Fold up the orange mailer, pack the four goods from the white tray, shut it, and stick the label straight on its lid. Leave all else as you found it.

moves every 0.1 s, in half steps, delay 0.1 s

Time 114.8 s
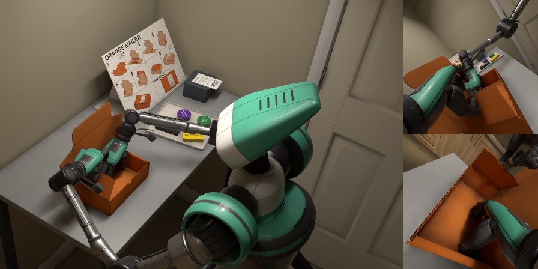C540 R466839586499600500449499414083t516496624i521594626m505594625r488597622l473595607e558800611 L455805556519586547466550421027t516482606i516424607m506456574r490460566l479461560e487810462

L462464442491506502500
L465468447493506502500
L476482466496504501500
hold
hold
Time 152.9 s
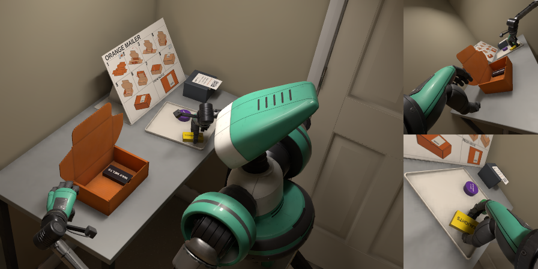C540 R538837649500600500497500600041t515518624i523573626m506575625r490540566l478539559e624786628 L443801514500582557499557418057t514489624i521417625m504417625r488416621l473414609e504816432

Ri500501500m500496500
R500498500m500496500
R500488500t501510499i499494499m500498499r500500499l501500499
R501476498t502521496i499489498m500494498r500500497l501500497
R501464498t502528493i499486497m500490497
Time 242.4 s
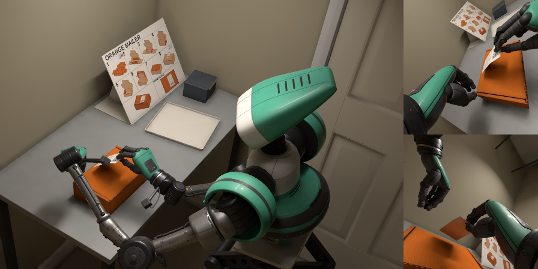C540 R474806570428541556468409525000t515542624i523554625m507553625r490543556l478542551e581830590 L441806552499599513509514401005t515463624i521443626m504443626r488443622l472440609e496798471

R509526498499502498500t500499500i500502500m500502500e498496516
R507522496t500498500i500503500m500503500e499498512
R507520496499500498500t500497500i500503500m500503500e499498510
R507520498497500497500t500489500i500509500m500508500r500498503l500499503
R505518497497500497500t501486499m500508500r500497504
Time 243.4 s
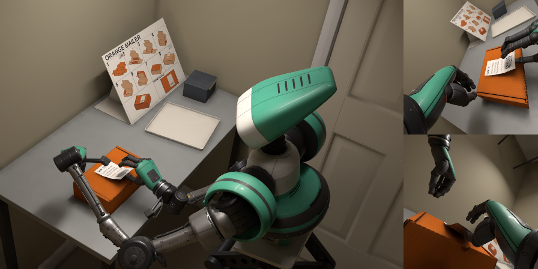C540 R477815569429544556466410527027t515523623i523564625m506565625r490541562l478540556e582830592 L441806552499599513509514401005t515463624i521443626m504443626r488443622l472440609e496798471

Rt500502501r500500502
Rt500503501r500500502l500500502
Rt500504501r500500502
Rt500504500
Rt500504500l501500501
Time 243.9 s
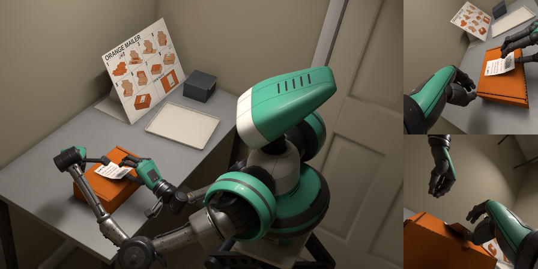C540 R476815569429544556465410527024t515526625i523564625m506565625r490540566l478539559e582830592 L441806552499599513509514401005t515463624i521443626m504443626r488443622l472440609e496798471

hold
Rt500502500
hold
L503500503
R499500504500498500500 L517508528
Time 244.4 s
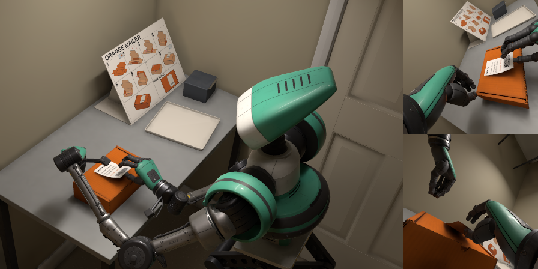C540 R476815569429544556465410527020t515530624i523564625m506565625r490540566l479539560e582830592 L441806552499599513509514401005t515463624i521443626m504443626r488443622l472440609e496798471

R498500508 L535516555
R498498508t499500500 L545520570
L547522571
L545522569
L542522566
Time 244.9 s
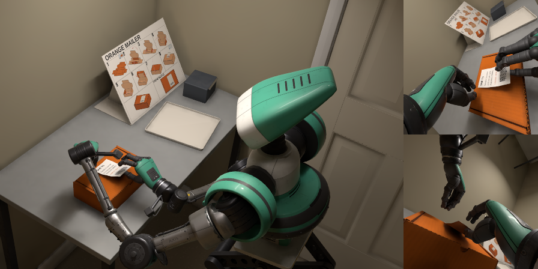C540 R476815571429544555465410527020t515530624i523564625m506565625r490540566l479539560e582830594 L451811568498599513509513401005t515463624i521443626m504443626r488443622l472440609e497803479

Rt500499500 L529530545
L513538520
L503534505
L500526500
L500520500
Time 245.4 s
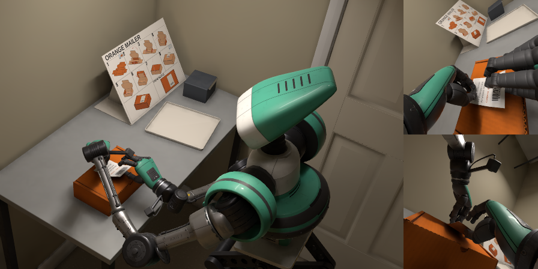C540 R476815570429544555465410527021t514529624i523564625m506565625r490540566l479539560e582830593 L456820576498599513509513401005t515463624i521443626m504443626r488443622l472440609e499807481

L502522499501500498500
L500522500
hold
Rt500501500 L499520502t501503502
Lt500504502
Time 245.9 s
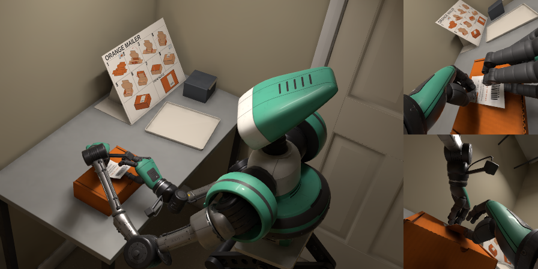C540 R476814570429544555465410527022t515528625i523564625m506565625r490540566l479539560e582830593 L456820576499599514509514401003t515461623i521443626m504443626r488443622l472440609e500807481

Lt500505502
hold
Lt500506502
Lt500507502
Rt500501499 Li500500499
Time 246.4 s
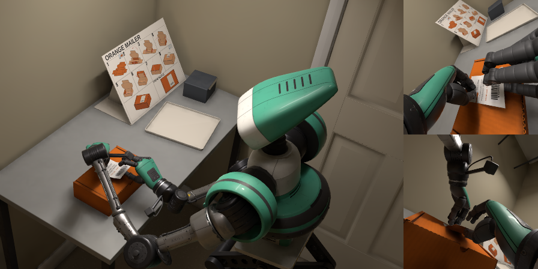C540 R476814570429544555465410527021t515529625i523564625m506565625r490540566l479539560e582830593 L456820576499599514509514401002t515460624i521443626m504443626r488443622l472440609e500807481

R495502503 Lt500508502
hold
Lt500509503
Lt500509503i500500501
Lt500510503
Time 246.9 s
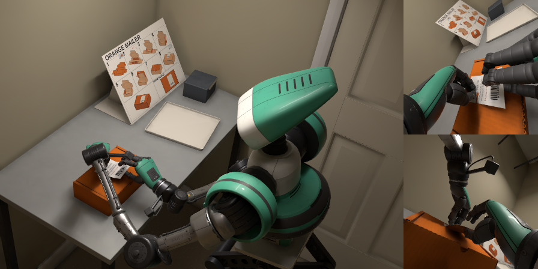C540 R476815571429544555465410527020t515530624i523564625m506565625r490540566l479539560e582830593 L456820576499599514509514401003t515461624i521443625m504443626r488443622l472440609e499807481

hold
Rt500499501 L500524500t500511502
L500526500
L500528500t500512502
L500528500498500499500
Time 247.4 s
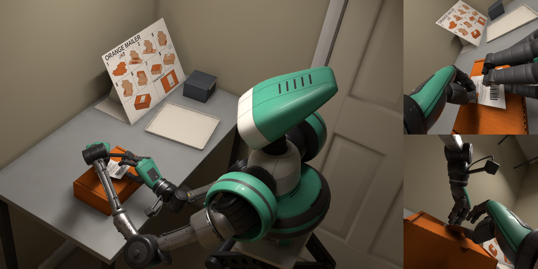C540 R476815571429544555465410527021t515529625i523564625m506565625r490540566l479539560e582830593 L456820576498599515509515401003t515461624i521443626m504443626r488443622l472440609e500807481

hold
Lt500513503
hold
R498500499 Li501500500
R505500495 Lt500514503i501500499
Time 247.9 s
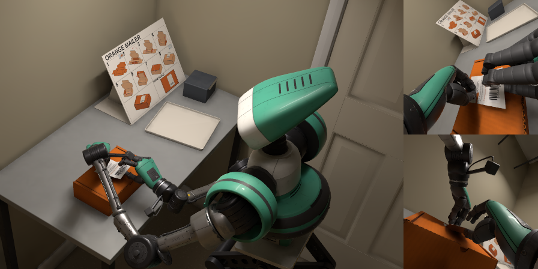C540 R476815571429544555465410527021t515529625i523564625m506565625r490540566l479539560e582830593 L456820576498599515509515401003t515462624i521443626m504443626r488443622l472440609e500807481

R513500491
R518498488 Lt500514503
R520496487t498503499
R523494486 Li499499501
R523494486t497504498 Lt496511502
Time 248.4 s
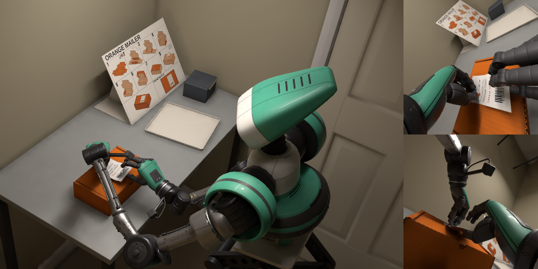C540 R479815569429544555465410527023t517526626i523564625m506565625r490540566l479539560e584831593 L456820576498599514509514401006t519464625i522444625m504443626r488443622l472440609e499807481

R521496485 Lt493510502
R521496485t497504498 Lt493507501
R521494485t497505498 L496530499t491507501
R521494485 Lt489506501
Rt498503499 Lt489506501
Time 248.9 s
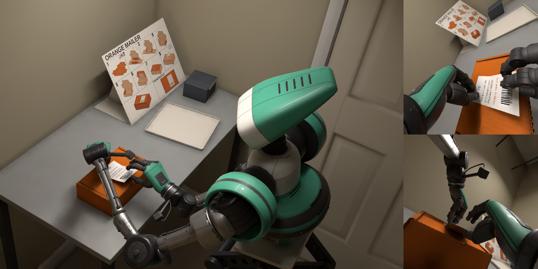C540 R485814565429543555466410526020t515530624i523564625m506565625r490540566l479539560e587832592 L456820576499599514509514401007t519465625i521443626m504443626r488443622l472440609e499807481

R500502500t501499501 Lt489506501
Rt501498501
hold
Lt489507500
hold
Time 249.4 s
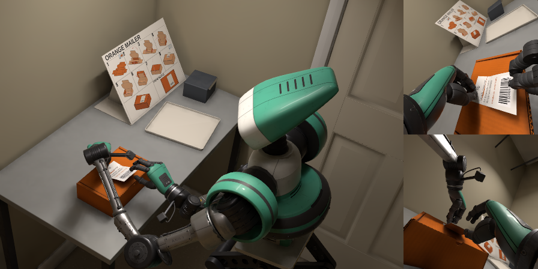C540 R486813565429544555466410527020t515529624i523564625m506565625r490540566l479539560e587832592 L457820576499599514509514401006t517464625i521443626m504443626r488443622l472440609e500807481

R493504504
R491504504 Lt489506501
Lt488506501
hold
R495504503
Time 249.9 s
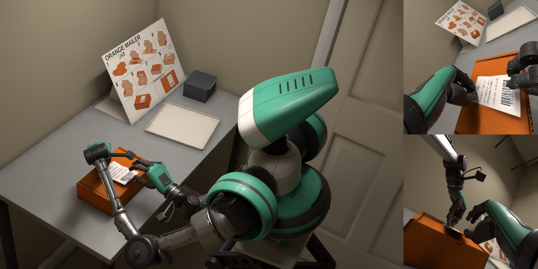C540 R486813565429543555466410527021t515529624i523564625m506565625r490540566l479539560e587832592 L457820576499599514509514401006t517464624i521443626m504443626r488443622l472440609e500807481

Lt487506500
hold
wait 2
R512510524495492488500t500498500i500502500m500502500 Lt487505500
R528518547489484480500t500493500i500507500m500507500e549508557
R536518556486482477500t500488500i500512500m500512500e557504565
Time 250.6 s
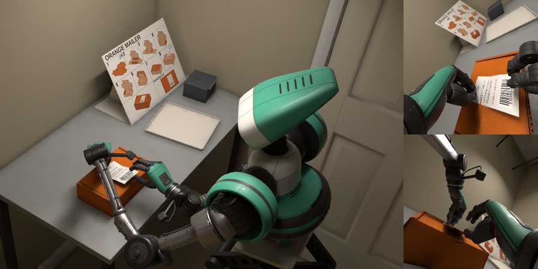C540 R488815568429549551460413527023t515528624i523565625m506566625r490540566l479539560e592833598 L457820576499599514509514401005t514463624i521443626m504443626r488443622l472440609e500807481

R535518555486482477500t500486500i500514500m500513500e558498562
R533518555488484476500e560492560
R531522552487484478500e556488559 Lt490506500
R515528544490488483500
R497536532494492490500m500501500
